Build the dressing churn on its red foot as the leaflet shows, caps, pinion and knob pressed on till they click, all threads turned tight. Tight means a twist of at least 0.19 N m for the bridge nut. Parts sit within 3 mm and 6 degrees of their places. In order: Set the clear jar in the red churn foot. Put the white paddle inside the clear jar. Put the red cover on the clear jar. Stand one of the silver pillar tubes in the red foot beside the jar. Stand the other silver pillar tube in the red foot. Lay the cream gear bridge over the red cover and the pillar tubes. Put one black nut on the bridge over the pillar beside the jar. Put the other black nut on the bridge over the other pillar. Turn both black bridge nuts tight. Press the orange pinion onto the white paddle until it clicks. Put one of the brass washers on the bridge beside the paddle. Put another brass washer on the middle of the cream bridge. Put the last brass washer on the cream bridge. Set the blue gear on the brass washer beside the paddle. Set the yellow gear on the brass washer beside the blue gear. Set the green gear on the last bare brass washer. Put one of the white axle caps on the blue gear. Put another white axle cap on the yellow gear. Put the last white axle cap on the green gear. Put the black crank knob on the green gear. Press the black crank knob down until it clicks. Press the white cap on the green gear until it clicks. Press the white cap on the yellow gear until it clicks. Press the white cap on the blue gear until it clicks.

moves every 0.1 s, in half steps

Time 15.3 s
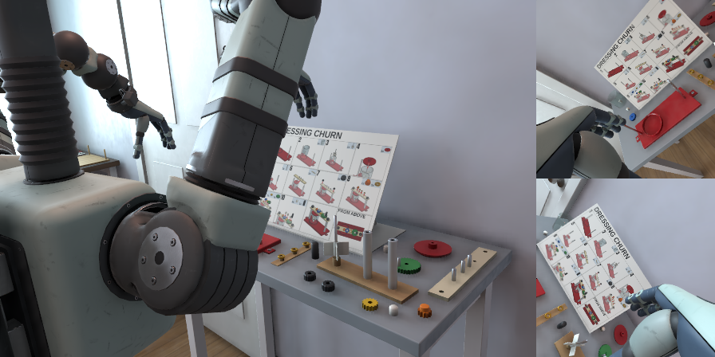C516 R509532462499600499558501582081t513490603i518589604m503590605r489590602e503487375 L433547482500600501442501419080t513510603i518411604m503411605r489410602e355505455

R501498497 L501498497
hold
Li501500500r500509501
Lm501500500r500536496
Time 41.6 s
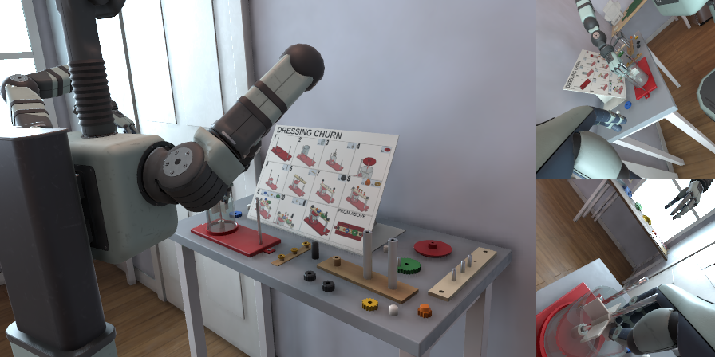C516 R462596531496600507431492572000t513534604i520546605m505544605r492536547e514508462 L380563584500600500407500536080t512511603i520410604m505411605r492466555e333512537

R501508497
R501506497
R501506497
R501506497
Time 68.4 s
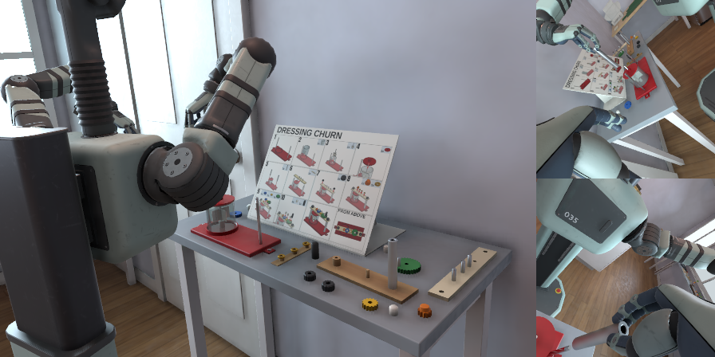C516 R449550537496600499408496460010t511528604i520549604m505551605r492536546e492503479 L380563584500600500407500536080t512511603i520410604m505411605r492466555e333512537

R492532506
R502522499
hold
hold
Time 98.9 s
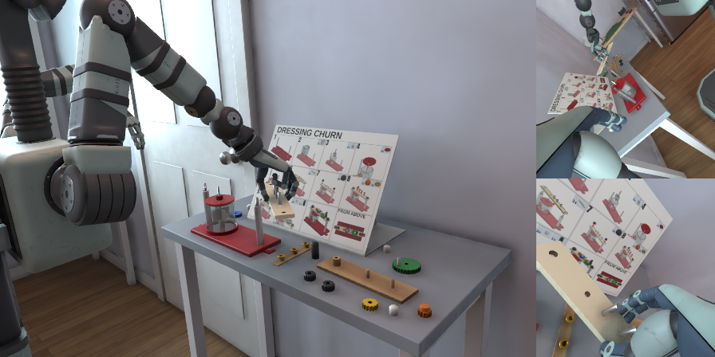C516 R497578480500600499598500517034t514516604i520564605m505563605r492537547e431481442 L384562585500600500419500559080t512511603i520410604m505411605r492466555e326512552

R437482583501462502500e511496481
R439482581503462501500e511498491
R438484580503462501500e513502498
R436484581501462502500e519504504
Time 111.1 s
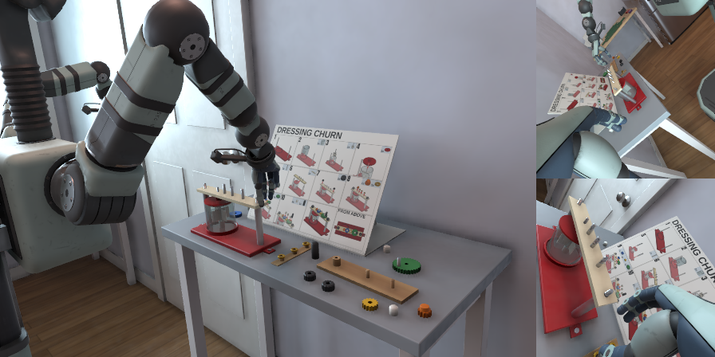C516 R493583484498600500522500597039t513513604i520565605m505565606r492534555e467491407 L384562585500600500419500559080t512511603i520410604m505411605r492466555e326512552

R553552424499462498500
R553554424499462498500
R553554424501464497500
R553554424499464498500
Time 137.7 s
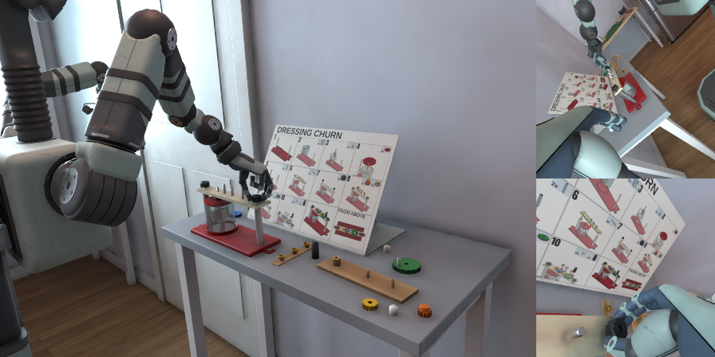C516 R486585499501600500600499499020t513523605i520555606m506556605r492537546e446489451 L385563585500600500418500558080t512510603i520412605m505411605r492466555e326513552

R500502493499500503500t500499500i500501500m500501500 L542504484501472502500t500491501i500511501m500509500
R500500493 L559504477501460502500t500489500i500510500m500510500
R501500494500490500500t500499500i499501500m500501500 L572504471500452500500t500489500i500511500m500511500
R499498496500466500500m500501500 L576506466500446500500t500489500i500511500m500511500
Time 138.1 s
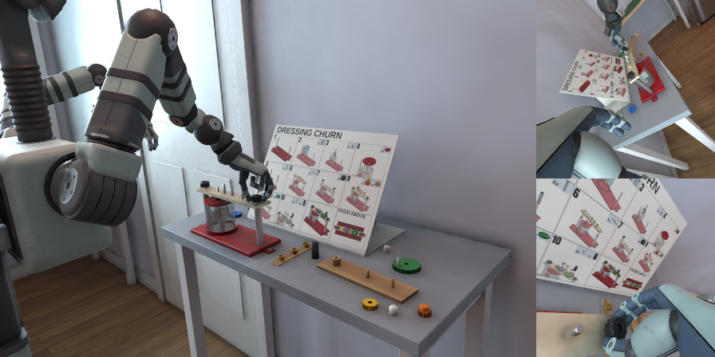C516 R486585498500600500600500502024t513521605i520557606m506557605r492537546e447489450 L397564582499600500406499534061t513498604i520426605m505423605r492466555e321520554

R501498497500440500500t500496500i500504500m500504500 L577506464500442500500t500489500i500505500m500511500
R501498497500420500500t500494500i500508500m500506500r500498503 L576506459500442500500t500494500i500505500m500505500
R499498496500408500500i501507499r500499504 L574506456500442500500t500496500i500504500m500505500
R499500496501404502500i500503500r500499504 L570506454502442499500t500499500i500501500m500501500
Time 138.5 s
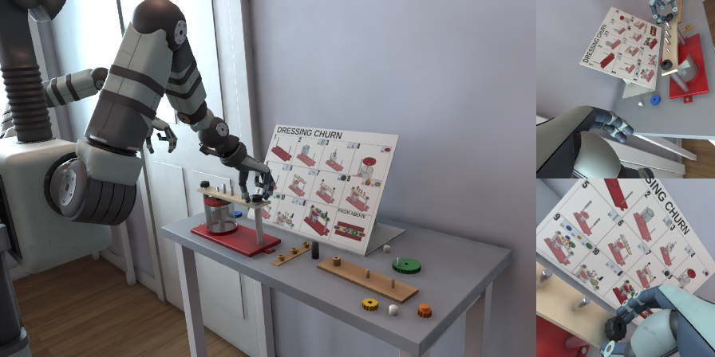C516 R486585498500600499584500554035t513516605i519564606m506563605r492535549e456487436 L413565574499600500400499491043t512489604i520434605m505432605r492466555e324519555

R499500498501404502500r500499505 L569506452502442499500t500494499i500503499m500504499r500500499
R499498498500404500500i500499500r500499504 L565506450500442500500t500499500i500501500m500502500r500500501
R499498498499402498500m499500500r500499504 L561508447500442500500t500498500i500502500r500500501
R501498497502402499500t499500500 L559508444500442500500t500501500i500500501
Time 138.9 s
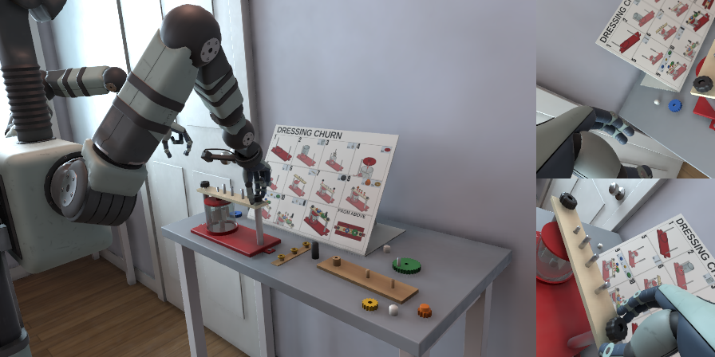C516 R486584498499600500527501596036t513515605i520564606m506564605r492534554e471494418 L428567563499600500413500451038t512486604i520436605m505435605r492466556e340508553

R501498497502404499500 L557506441499442498500
R499500498502404499500 L554506437501442497500r500500499
R497498499500404500500 L551506435502442499500
R499498498499404498500 L548506432500444500500e622462412
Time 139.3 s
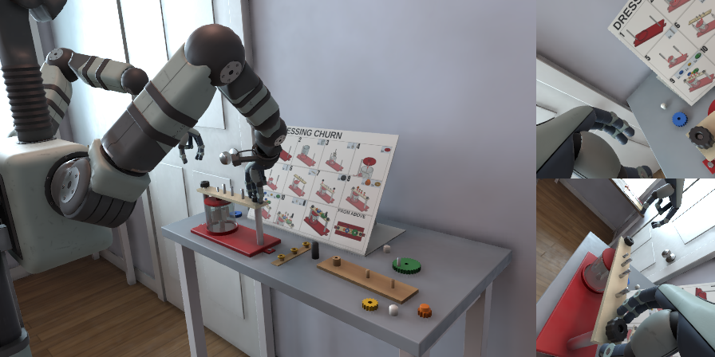C516 R486584498499600500456499590036t512515605i520564605m505564605r492534555e479501418 L441569550500600500441500419038t512486604i520435606m505435605r492466555e366497542

R497498499499404498500 L541512435499448498500e605470401
R496498498500402500500 L529524447501458497500e584484410
R494498499500404500500 L517534465502472499500e565502442
R496498501500404500500 L508536483500486500500e543512478
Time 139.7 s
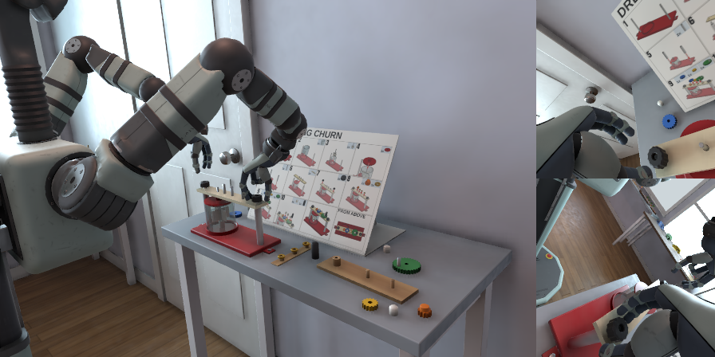C516 R487584498499600501411499546036t512515605i520564605m505564605r492534555e480505433 L448573539500600500467500406038t512486604i520436606m505435605r492466555e384493524

R494498502500404500500 L499530496
R496498501500404500500 L496516501
R496498498500404500500
R496498498500404500500
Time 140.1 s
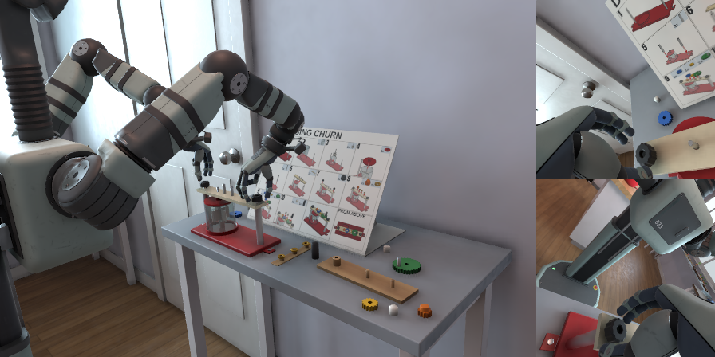C516 R486584498498600501406499467036t512515605i520564605m505564605r492534555e476509450 L449579538500600500471500404038t512486604i520436606m505435605r492466555e387494524

R496498498499410498500
R497498499499424498500
R497498499500444500500
R499498498500472500500
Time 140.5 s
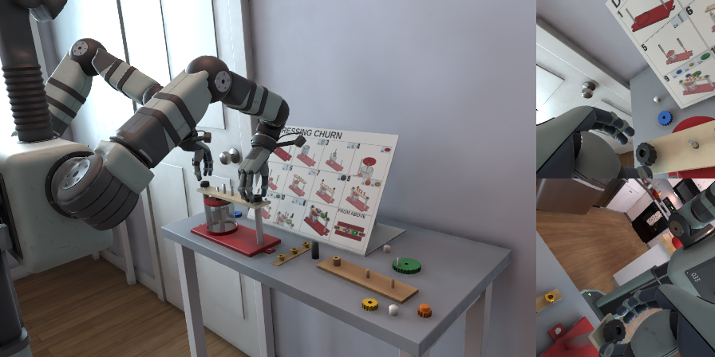C516 R486584499498600500439499421036t512515605i520564605m505564605r492534555e468510462 L449578538500600500470500404038t512486604i520436606m505435605r492466555e387494524

hold
R498500497500500500500
hold
L497502499
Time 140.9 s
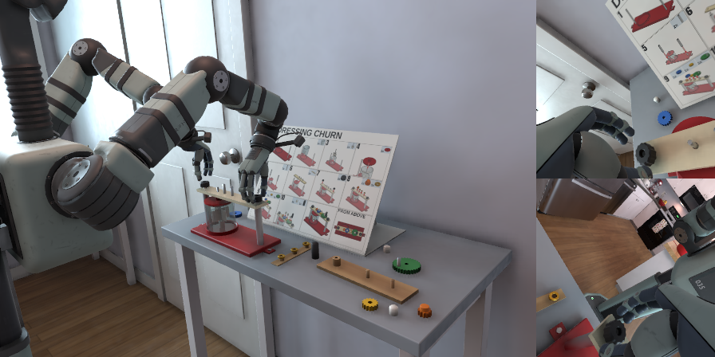C516 R486584498498600500442499419036t512515605i520564605m505564605r492534555e467510463 L449578537500600500470500405038t512486604i520436606m505435605r492466555e387494524

L498508501502498499500
L498514501
R499498498 L497518499
Rt500503500i500497500m500497500 L497518499t500498501i500504500m500503500
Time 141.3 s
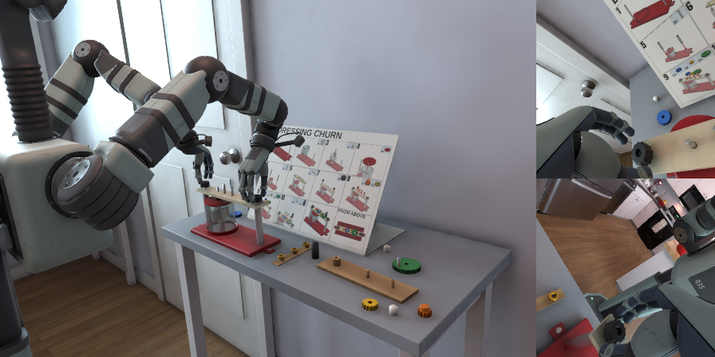C516 R486584498498600500441499419036t512515605i520564605m505564605r492534555e467510463 L449581538501600500471500404038t512486604i520436606m505435605r492466555e389495524

R497500499t501508498m500497499 L498516501t500498500i500503499m500501499
R497504499t500502500i500499500m500499500 L497512499t501488499i499507499m500506499r500500499
R496504498501500497500t500505499i500498499m500498499 L497508499t500498500i500501500m500502500r500500501
R498502497t500499501i500499500m500500501 L497504499t500495500i500503500m500502500r500500501
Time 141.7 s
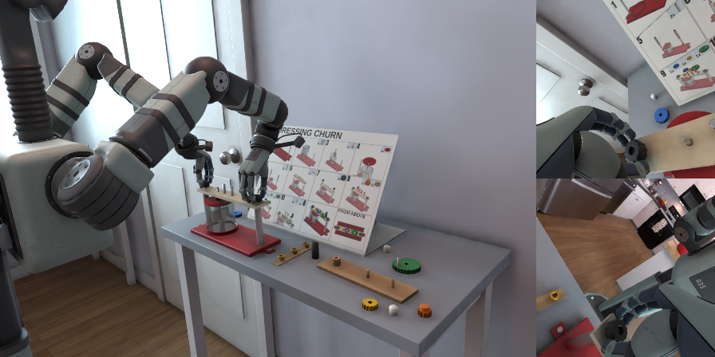C516 R486585498499600500441499419030t513519604i520561605m505561605r492534555e467510463 L449584538501600500471500404027t513480604i520441605m505440605r492466555e390497525

Rt500499500 Lt500502500i500498500
Li500499500
Rt500502500i500498500m500497500 Lt500499500i500503500m500502500
Rt500505500i500495500m500494499 Lt500496500i500505500m500504500
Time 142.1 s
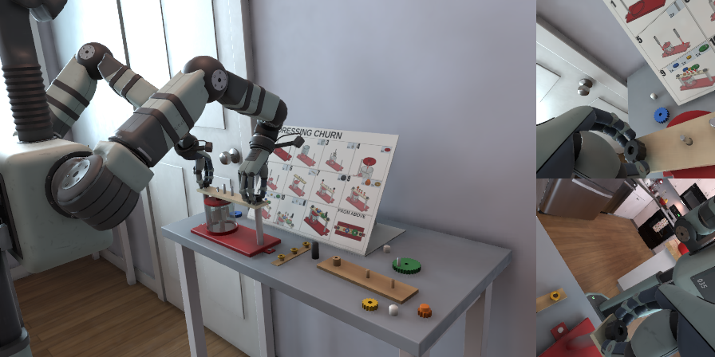C516 R486585498499600500441500419028t513519604i520559605m505560606r492534555e466510463 L449584538501600500471500404026t513480604i520442605m505441605r492466556e390497525

Rm500494499 Li500505500
Rt500499500i500495500m500495500 Lt500496500i500505500m501504500
Rt500499500i500495500m500495500 Lt500501500i500501500m501504500
Ri500495500m500501500 Lt500498499i500502499m500501500
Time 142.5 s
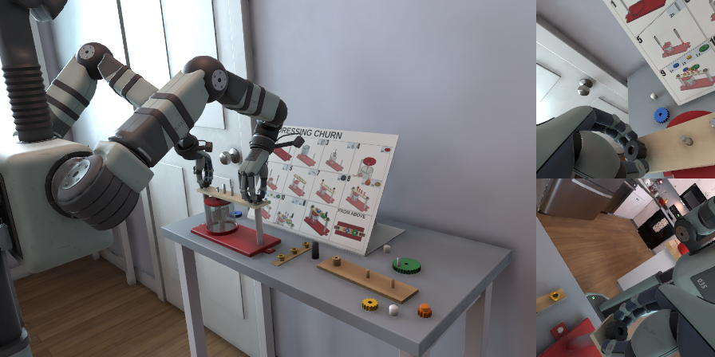C516 R486585498499600500441499419023t513519605i520554606m505555606r492534555e466510463 L449584538501600500471500404023t513479605i520444606m506444605r492466556e390497525

Ri500495500 L499500498t501485496i499508498m499506498r500500498
Rt501512498i499496499m500494498 Lt502475492i498513496m499510496
Rt502523493i499491496m500488496r500500498 Lr500500497
Rt501519495i499492497m500490497 Li498513496m500510496
Ri499491497r500500497 Lr500500498
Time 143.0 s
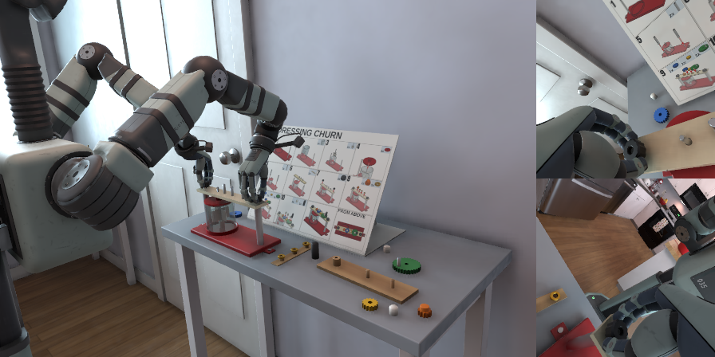C516 R486585498499600500441500419019t513521605i520552605m505554605r492534553e466510463 L449585538501600500471500404019t513477604i520446605m505445605r492466553e390497525

Rt502522493i498490497m499489496 Lr500500498
Rt502523492i498489496m499488495r500500498 Lr500500498
Rr500500498
Rm500489495r500500498 Lr500500498
Rr500500498
hold
R496500501r500501498 Lr500499498
hold
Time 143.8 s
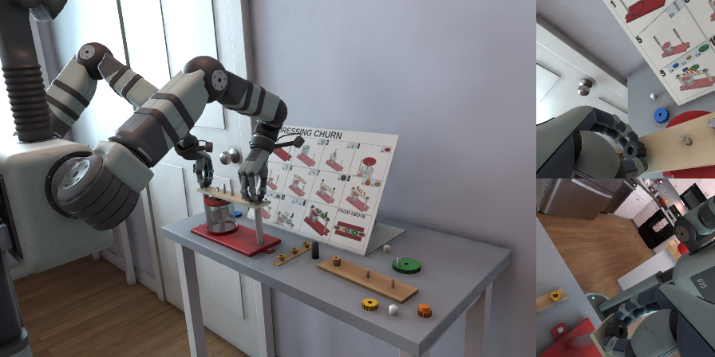C516 R486585498499600500441499419019t513522604i520552605m505554605r492534549e466510463 L449584538501600500471500404019t513477604i520446605m505445605r492466549e390497525

R496500501t501525491i498488496m500488495
Rt502528489i498487495m499487494r500501499
Rt502530487i497485494m499485493 Lr500499499
R496500501500502500500t502532486i497484493 L497500499499502498500
R494500499500524500500 L497500499499524498500
